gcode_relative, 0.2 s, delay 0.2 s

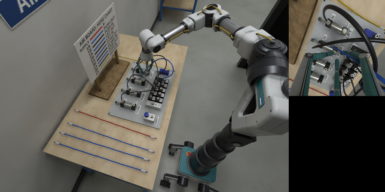R 567 -328 974, 4 0 -100, -100 7 -4, 25, tips 0 -19 199, 17 10 200, -16 9 199. Base. Camera 330 417 1841, 18 -53 -83, -95 -31 -1

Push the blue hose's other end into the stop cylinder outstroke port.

G91 G1 X5.9 Y-3.1 Z-8.1 A-0.2 B-3.5 C3.6 S25.3
